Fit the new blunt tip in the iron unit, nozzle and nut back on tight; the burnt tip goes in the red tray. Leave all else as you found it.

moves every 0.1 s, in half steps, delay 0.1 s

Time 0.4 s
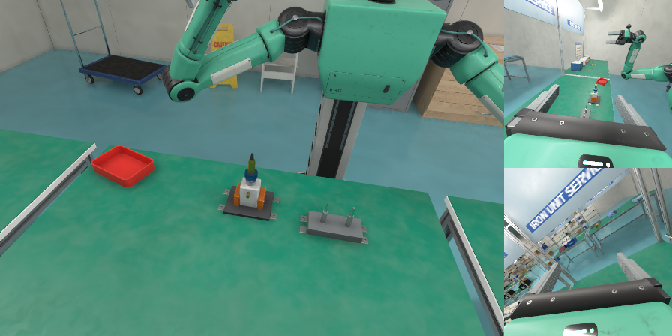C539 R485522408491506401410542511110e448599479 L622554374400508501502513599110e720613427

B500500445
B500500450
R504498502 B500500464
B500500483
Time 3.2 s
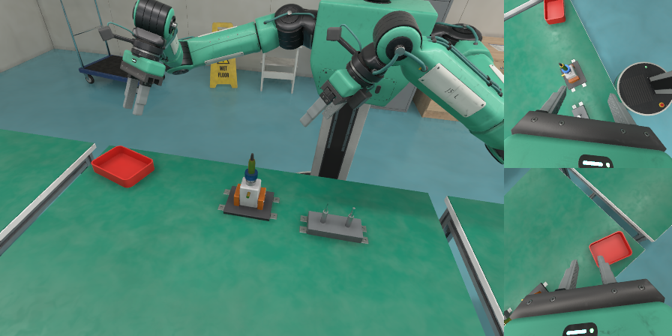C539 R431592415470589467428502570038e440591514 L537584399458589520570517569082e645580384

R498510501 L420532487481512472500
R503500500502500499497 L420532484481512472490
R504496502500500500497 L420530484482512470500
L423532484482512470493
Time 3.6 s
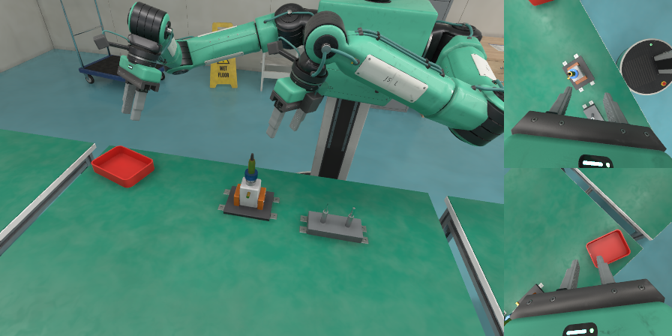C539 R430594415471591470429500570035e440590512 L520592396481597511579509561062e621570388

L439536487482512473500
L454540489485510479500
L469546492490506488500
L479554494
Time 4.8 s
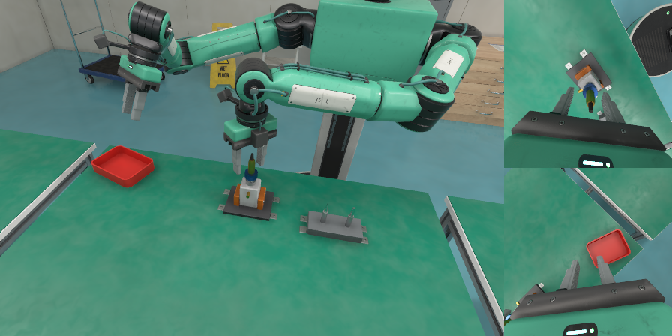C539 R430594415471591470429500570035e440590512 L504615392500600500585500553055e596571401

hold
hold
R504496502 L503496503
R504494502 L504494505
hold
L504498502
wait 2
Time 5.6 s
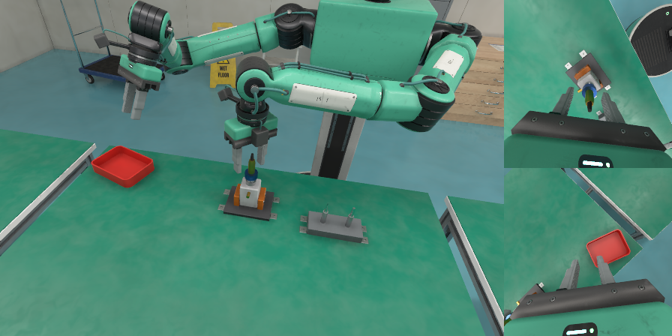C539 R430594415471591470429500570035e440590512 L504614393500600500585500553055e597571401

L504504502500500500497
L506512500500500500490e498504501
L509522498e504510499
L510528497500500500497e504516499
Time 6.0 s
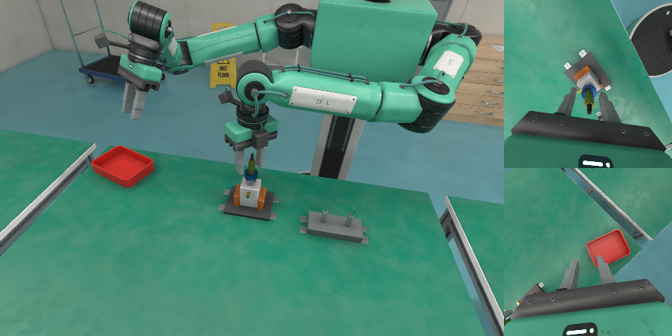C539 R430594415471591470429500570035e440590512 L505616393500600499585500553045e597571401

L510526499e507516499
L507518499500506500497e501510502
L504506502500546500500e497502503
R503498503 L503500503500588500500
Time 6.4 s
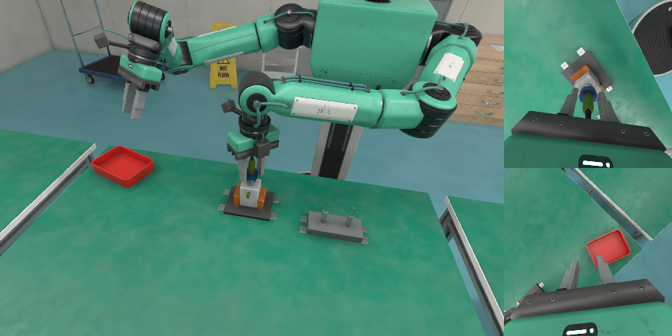C539 R430594415471591470429500570035e440590512 L506621392501600500587500549039e599574400

L501498502500608500500
L503498500500612500500e501490502
L504498502500612500500
L503496500498612501500
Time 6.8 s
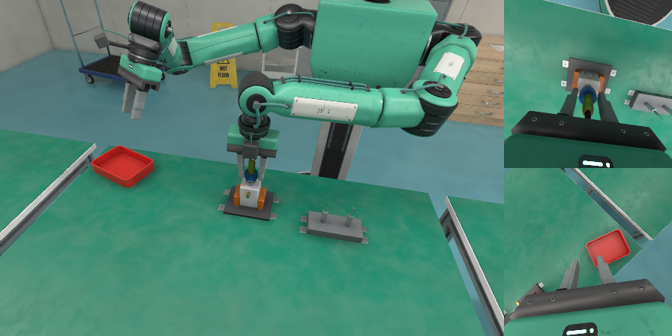C539 R430594415471591470429500570035e440591512 L506622392500600500596499473039e599573400

L501498502500614500500
L503498503500614500500e494492502
L503498503500612500500
L503496500500612500500
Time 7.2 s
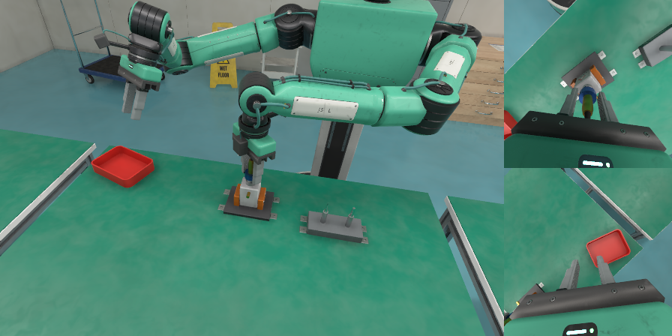C539 R430594415471591470429500570035e440591512 L506622392500600500545500410039e599571400

L503498500500614500500e493494504
L503498503498614501500
L504496502498612501500
L504498502500612500500e497492503
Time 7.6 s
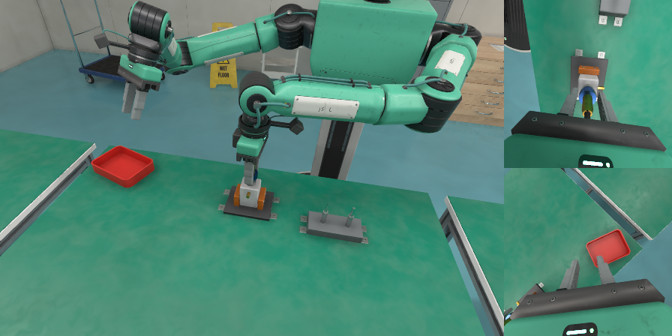C539 R430594415471591470429500570035e440591512 L506621392500600500464500407039e599570399

L503498500500612500500
L501498502498614501500
L501498502498614501500
L503498503500612500500
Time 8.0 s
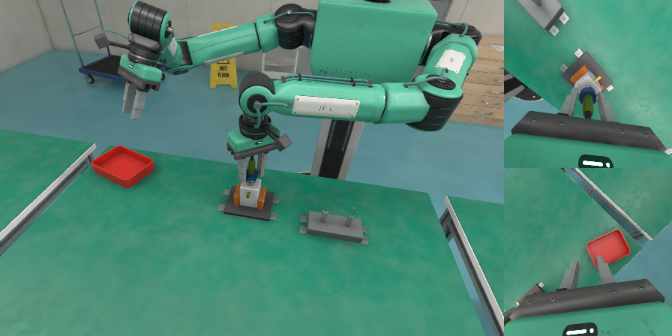C539 R430594415471591470429500570035e440590512 L506621392500600500407500464039e599569399

L503498503500612500500e495494504
L503498503498614501500
L503496500498614501500
L503498500498612501500
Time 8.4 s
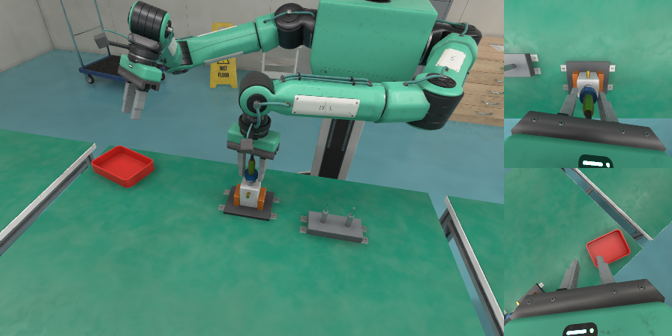C539 R430594415471591470429500570035e440590512 L506621392500600500411500545039e599568399

L503498500500612500500e495496504
L503498500500606500500
L501496502498568501500
L503498503
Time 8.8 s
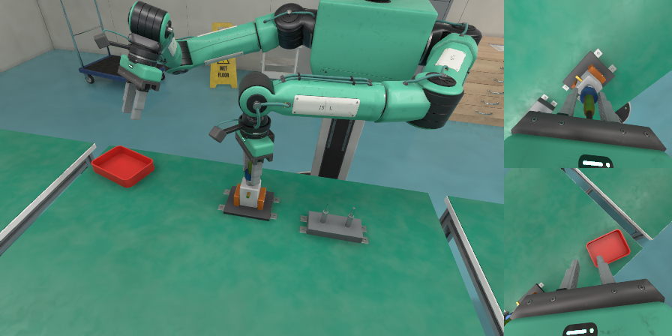C539 R430594415471591470429500570035e440590512 L506621392500600500467500594039e599568399

hold
hold
L503498500500500500485
hold
hold
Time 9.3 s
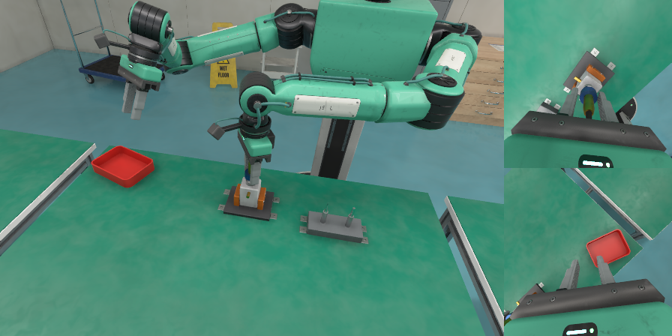C539 R430594415471591470429500570035e440590512 L506622392500600500471500596039e599568399

hold
hold
hold
L503498500500492500500
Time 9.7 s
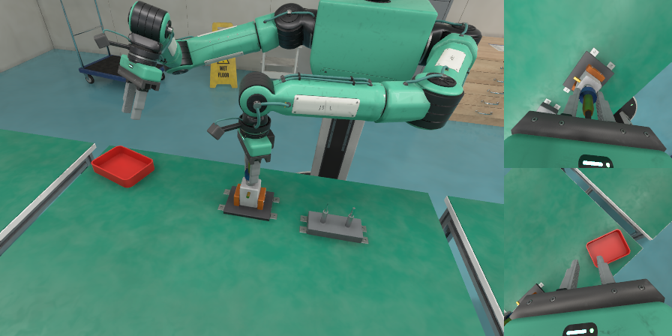C539 R430594415471591470429500570035e440590512 L506622392500600500472500596031e599568399

L503496500500454500500
L503496500500412500500e493498504
L503496500500392500500
L503496500500388500500
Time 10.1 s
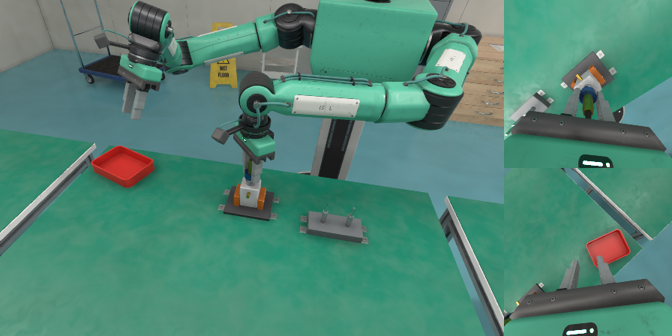C539 R430594415471591470429500570035e440590512 L506622392500600500443500582031e599568399

L503496500500388500500e495500504
L503496500500388500500
L503496500500388500500
L503496500500386500500
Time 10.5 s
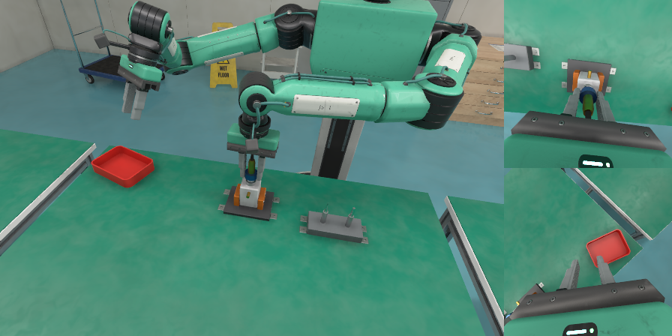C539 R430594415471591470429500570035e440591512 L506621392500600500401500514031e599568399

L503496500501388502500e497502503
L503496500501388502500
L503496500500388500500
L503496500500388500500e491502505
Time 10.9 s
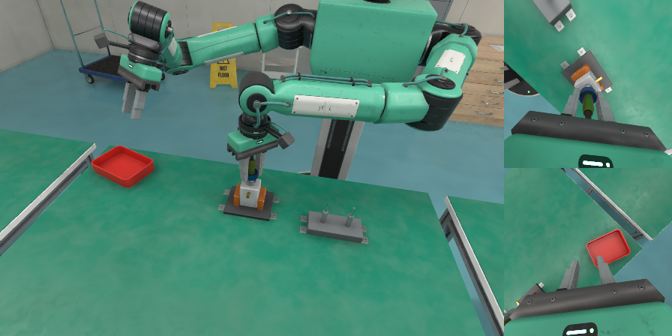C539 R430594415471591470429500570035e440591512 L506621392500600500423500437031e599569399

L503496500501388502500
L503496500501388502500
L503494500502388499500e492502507
L503494500502388499500
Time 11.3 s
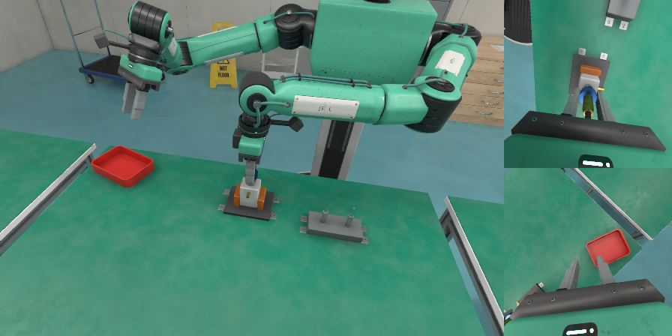C539 R430594415471591470429500570035e440591512 L506621392500600499494499400031e599570400

L503494500501388502500
L503494500501388502500
L503494500501388502500e497502503
L503494500500388500500
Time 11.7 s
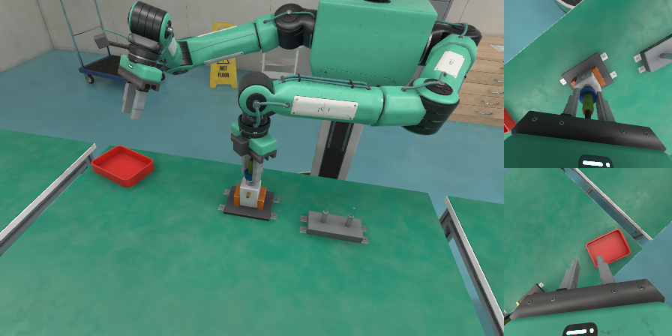C539 R430594415471591470429500570035e440590512 L506621392500600500569500428031e599572400

L503494500500388500500
L503494500500388500500
L503494500500388500500e494506505
L503494500500388500500
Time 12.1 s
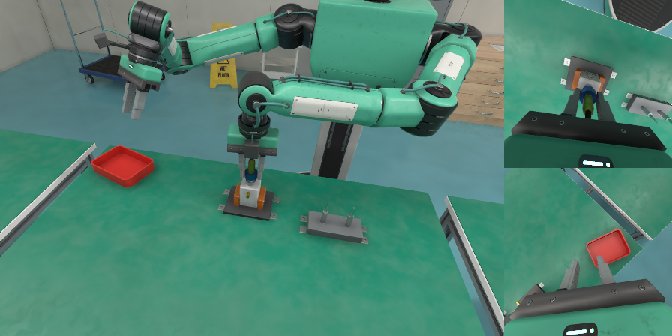C539 R430594415471591470429500570035e440590512 L506621392501600500600499501031e599573400

L503494500500388500500e495500504
L503494500500388500500
L501494502500388500500
L501494502500396500500
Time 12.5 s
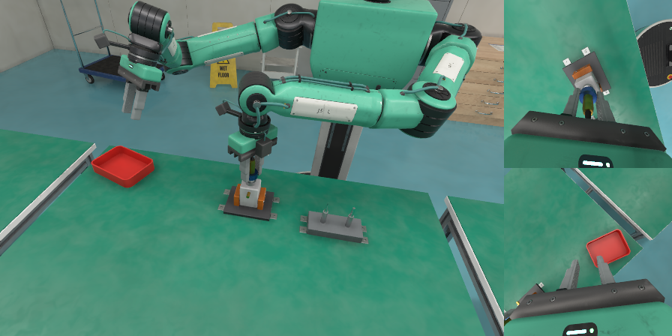C539 R430594415471591470429500570035e440591512 L506621392500600500567500574031e598574400

L501494502500434500500
L501494502500474500500
hold
hold
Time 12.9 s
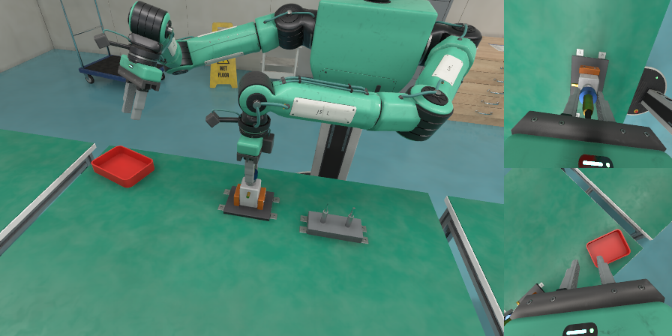C539 R430594415471591470429500570035e440590512 L506621392501600500523500597031e598576401

L504498502500500500500
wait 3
L501498502500500500510
L501498502500500500508
hold
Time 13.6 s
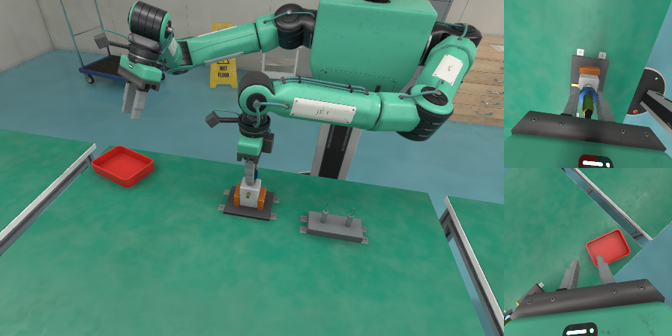C539 R430594415471591470429500570035e440591512 L506621392501600500522500598033e598576401

hold
L504498502500504500500
L504496502498538501500
L501494502500582503500
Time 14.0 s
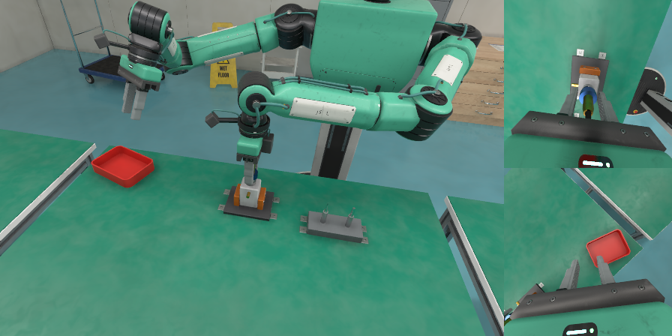C539 R430594415471591470429500570035e440591512 L506621392501600500523500597039e598576401

L501494502500606500500
L501496502500612500500e494488502
L503498503500612500500
L504498502500612500500
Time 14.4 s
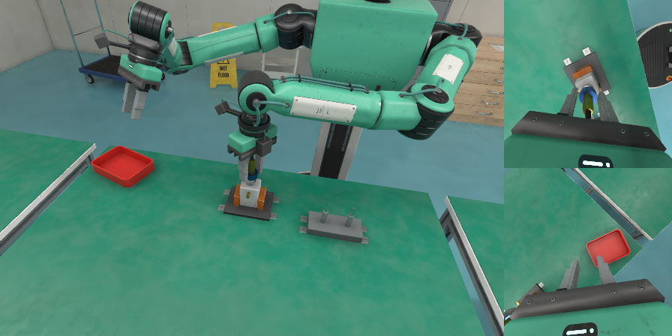C539 R430594415471591470429500570035e440591512 L506621392500600500580500560039e598575401

L504498502500612500500e498490501
L503496500500612500500
L503496500498612501500
L503498503498612501500e496494501
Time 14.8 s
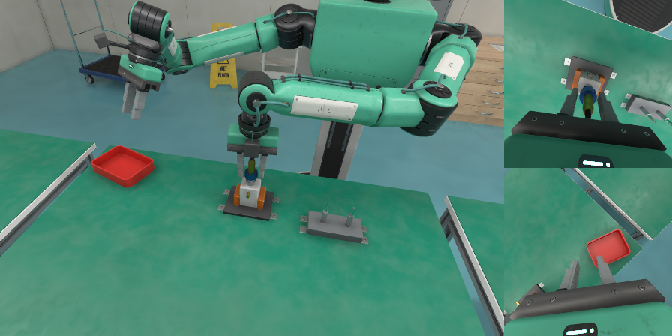C539 R430594415471591470429500570035e440591512 L506621392500600500598500482039e598573400

L503500503500610500500
L501498502500610500500
L503498503500612500500e494490502
L504496502500612500500
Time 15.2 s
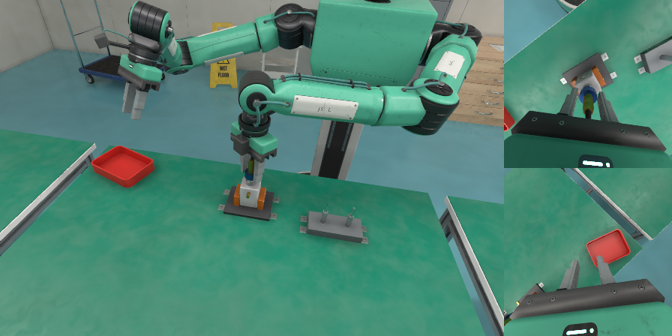C539 R430594415471591470429500570035e440590512 L506621392500600500554500416039e599572400

L503496500498612501500
L501498502498612501500
L503498503500612500500e495494504
L504498502499612498500
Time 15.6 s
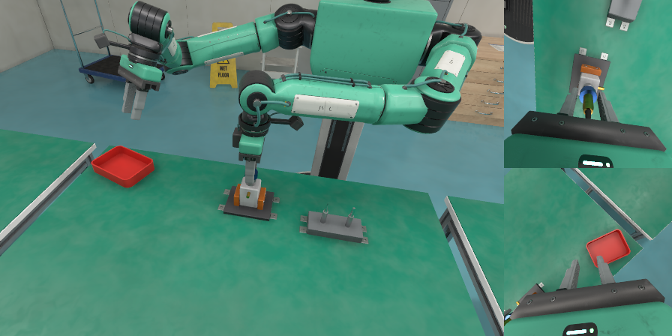C539 R430594415471591470429500570035e440591512 L506621392500600500475500403039e599570400

L503496500498612501500
L501498502498612501500
L503498500500612500500e495496504
L503498503500612500500
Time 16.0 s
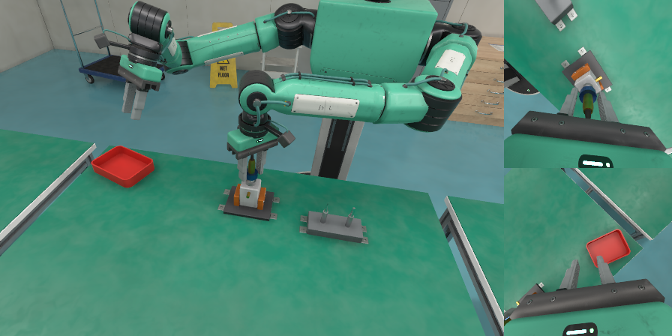C539 R430594415471591470429500570035e440590512 L506621392500600500412500452039e599570400

L504498502498612501500
L504498502498612501500e496494501
L503498500498610501500
L501496502500610500500
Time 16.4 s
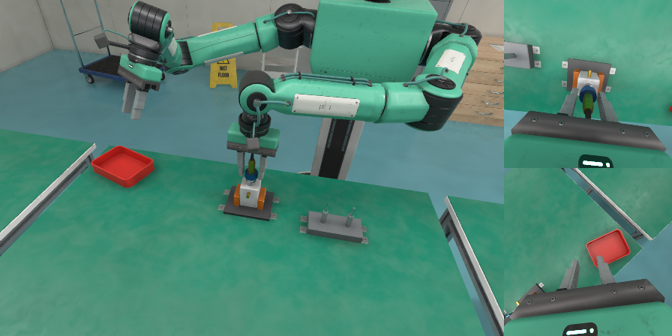C539 R430594415471591470429500570035e440590512 L506621392500600500405500532039e599568399

L503498503500612500500e495498504
L503498503498610501500
L503498500498576501500
hold
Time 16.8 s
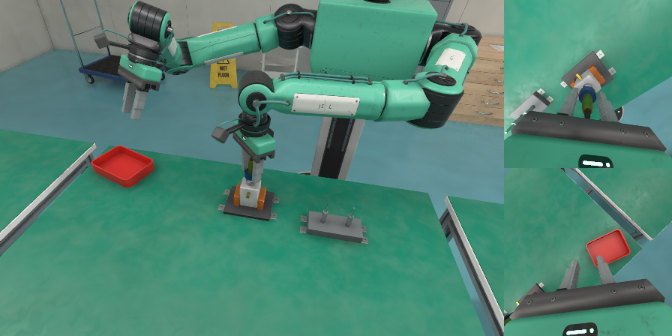C539 R430594415471591470429500570035e440591512 L506621393500600500458500591039e599568399

L503498500500506500500
L503496503500500500484
hold
hold
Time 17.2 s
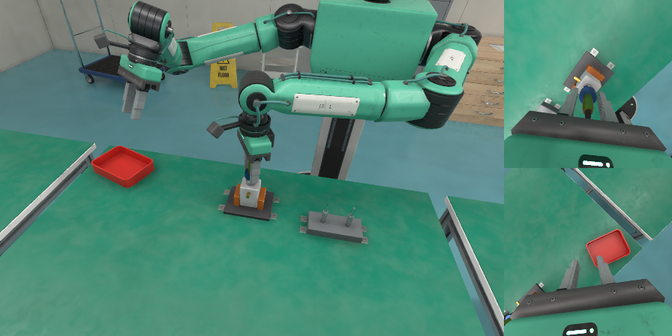C539 R430594415471591470429500570035e440591512 L506621392500600500472500596032e599568399

hold
L503498503500496500500
L503498503500462500500
L503498503500420500500e495500504
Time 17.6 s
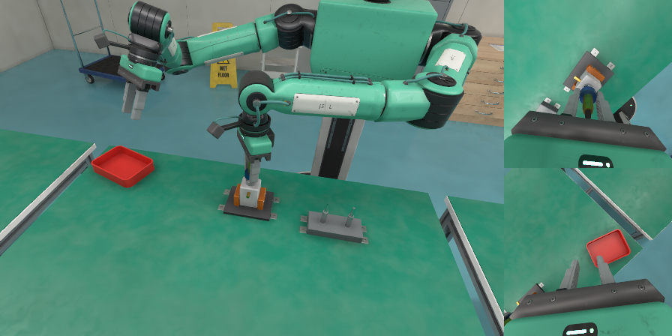C539 R430594415471591470429500570035e440591512 L506621392500600500468500595031e599568399

L503498503500396500500
L503498503500388500500
L503496503500386500500e498504504
L503496503501388502500
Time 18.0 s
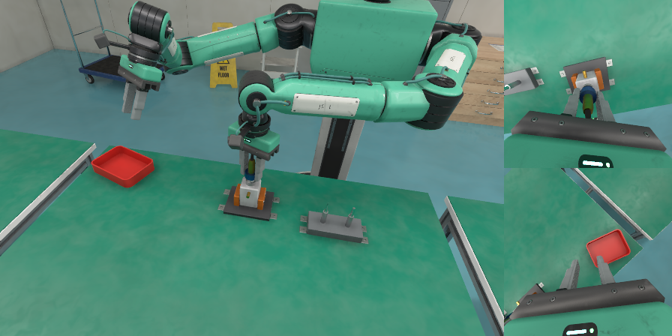C539 R430594415471591470429500570035e440591512 L506621392500600500412500547031e599568399

L503496503501388502500
L503496503501388502500e497502503
L503496503501388502500
L503496503501388502500
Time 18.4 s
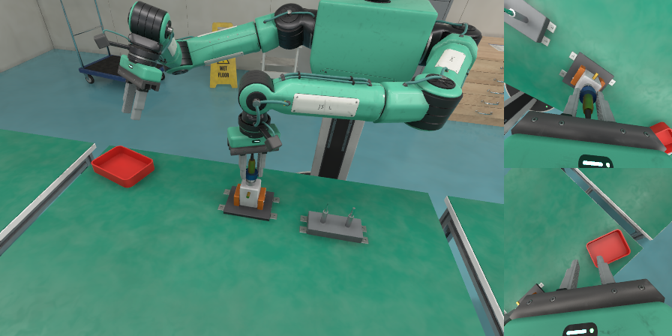C539 R430594415471591470429500570035e440590512 L506621392500600500406500467031e599569400

L503496503501388502500
L503496503501388502500e497504503
L503496503501388502500
L503496503501388502500
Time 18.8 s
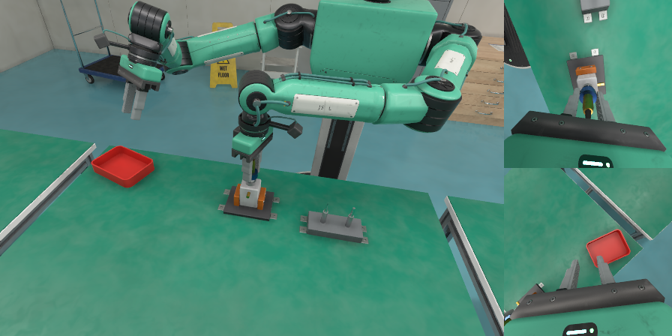C539 R430594415471591470429500570035e440590512 L506621392500600500460500408031e599570400

L503496503500388500500e494506505
L503496503500388500500
L503496503501388502500e493504504
L503496503501388502500
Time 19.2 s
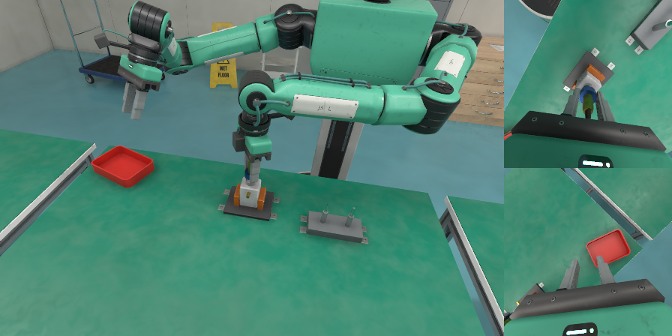C539 R430594415471591470429500570035e440591512 L506621392500600499540499408031e599571400

L503496503501388502500
L503496503501388502500e497504503
L503496503501388502500
L503496503501388502500
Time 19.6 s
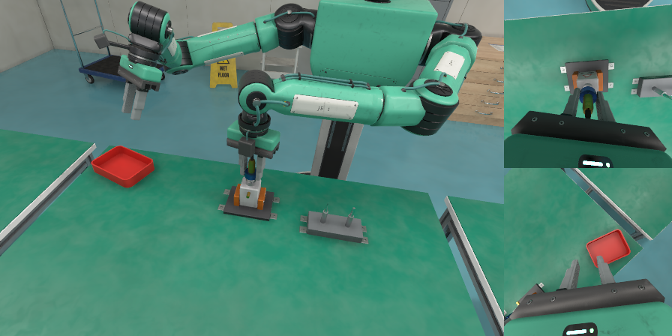C539 R430594415471591470429500570035e440590512 L506620392500600499594499467031e599572400

L503496503501388502500
L503496503501388502500e495506504
L503496503501388502500
L503496503501388502500
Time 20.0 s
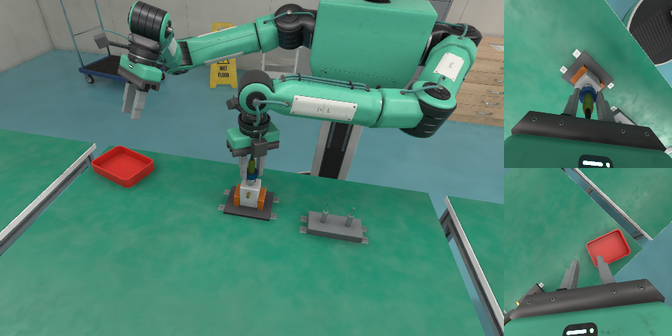C539 R430594415471591470429500570035e440591512 L506620392501600500588500547031e598573400

L503496503501388502500
L503496503501392502500e497504503
L503496503500426500500
L503496503500468500500
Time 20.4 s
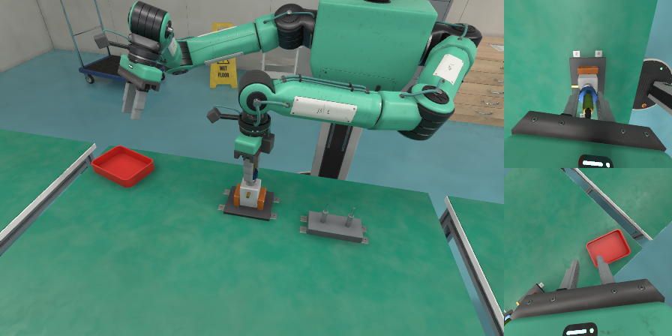C539 R430594415471591470429500570035e440590512 L506620392500600500529500596031e598575401

hold
hold
L503496503500502500510
L503496503500502500508
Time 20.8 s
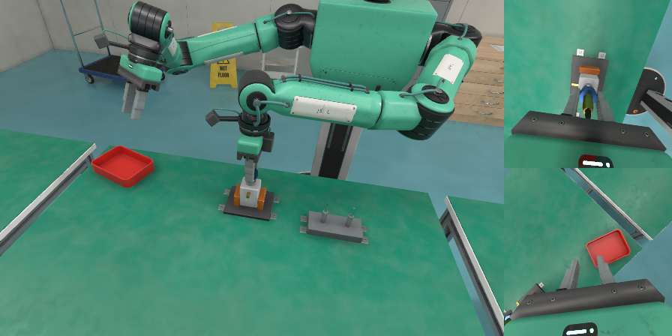C539 R430594415471591470429500570035e440591512 L506620392500600500523500597031e598575401

hold
hold
L504500499500502500500
L503500500498536501500
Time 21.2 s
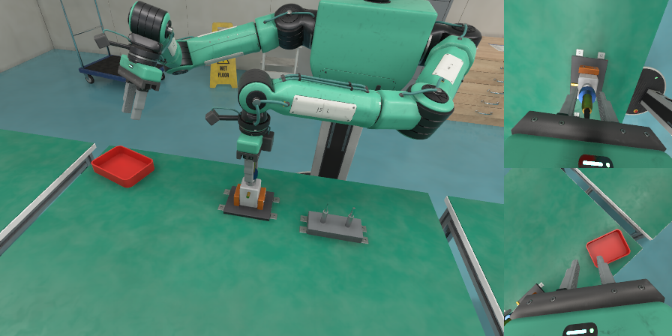C539 R430594415471591470429500570035e440591512 L506620393501600500523500597039e598575401

L503498500498580501500
L504496502500606500500
L504496502500612500500e496492501
L501498502500612500500
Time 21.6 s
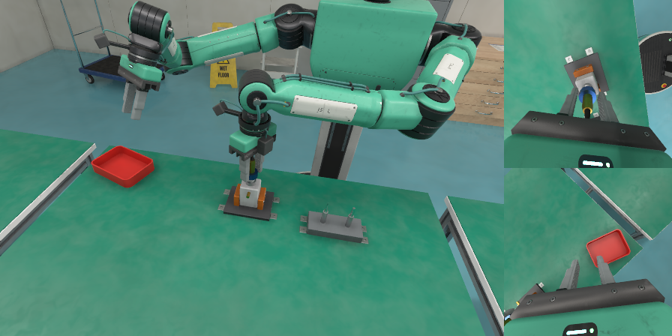C539 R430594415471591470429500570035e440591512 L506620393500600500573500568039e598575400

L501498502500612500500e494486502
L501498502500612500500
L503496500500612500500
L504498502500612500500
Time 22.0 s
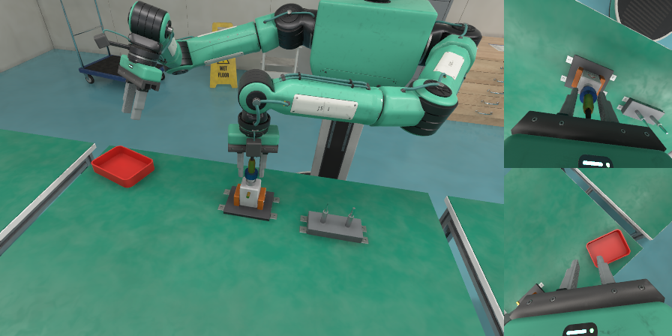C539 R430594415471591470429500570035e440590512 L506620392500600500600500492039e598572400

L504498502500612500500e498490501
L503498500498610501500
L501498502498610501500
L503498503500612500500
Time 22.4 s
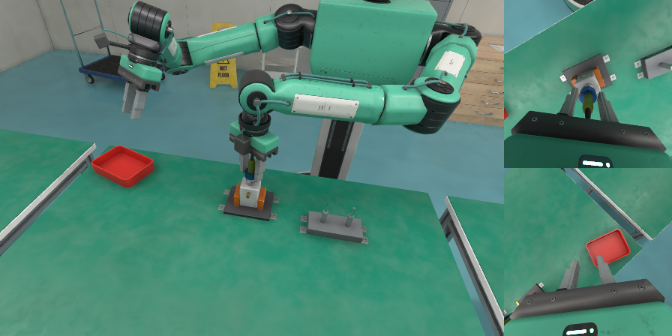C539 R430594415471591470429500570035e440591512 L506620392500600500563500422039e599571400

L503498503500612500500e497492503
L503498500500612500500
L503496500500612500500
L503498503498612501500
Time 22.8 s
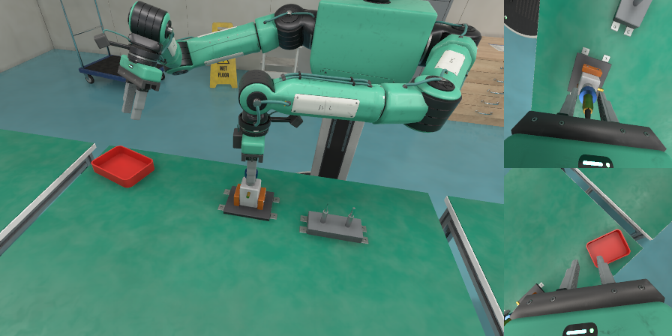C539 R430594415471591470429500570035e440591512 L506620392500600500485500401039e599570400

L503498503498612501500e494494502
L503498500498612501500
L503496500498612501500
L504498502499612498500
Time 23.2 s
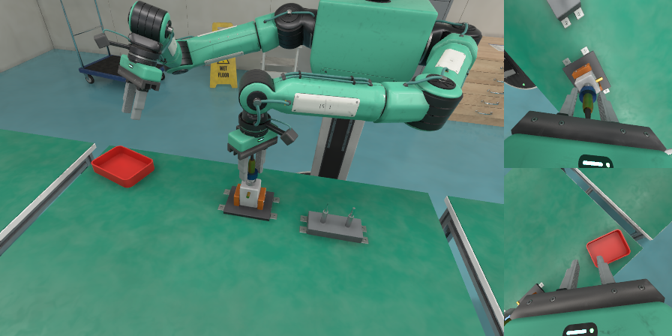C539 R430594415471591470429500570035e440590512 L506620392500600500417500444039e599569399

L503498503499612498500e491490505
L501498502500612500500
L503498500498612501500
L504498502498612501500
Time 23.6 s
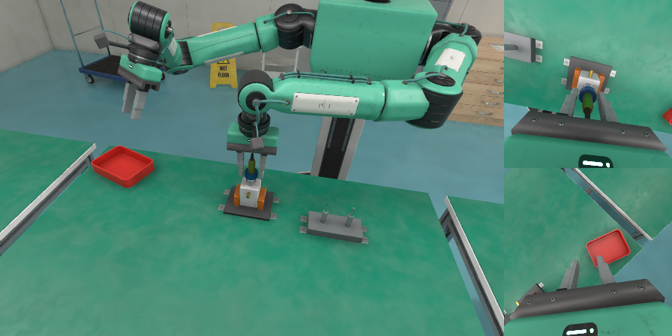C539 R430594415471591470429500570035e440590512 L506620392501600500403500522039e599568400

L504498502500610500500e497494503
L501496502500610500500
L501496502500608500500
L503498503500576500500
